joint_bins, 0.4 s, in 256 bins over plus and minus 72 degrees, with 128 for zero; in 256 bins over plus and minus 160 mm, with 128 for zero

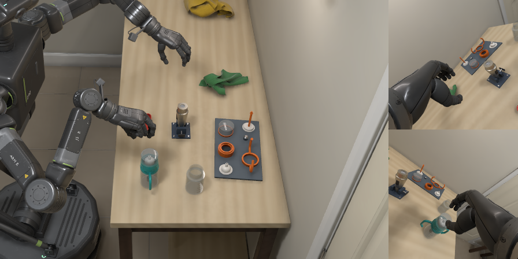R joints 70 42 -43 126 43 -96 52, 493 -158 1067, 30 4 -95, 95 12 30, 35, tips 15 22 124, 24 72 126, 6 72 125, -10 40 66, -22 39 60. L joints 101 56 -80 112 60 -69 48, 547 209 1075, 26 0 -97, -95 20 -25, 56, tips 15 -11 124, 21 -82 126, 4 -82 125, -12 -83 121, -27 -84 109. Torso joints 260. Base. Camera 719 -1328 2356, -3 69 -73, 99 12 7

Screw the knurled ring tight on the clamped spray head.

128 128 128 128 128 128 128 93 128 128 128 128 128 128 128 128 128 128 128 128 128 128 128 127 134 130 132 127 130 127 147 128 128 128 128 128 128 128 128 128 128 128 128 128 128 128 128 128 128 128
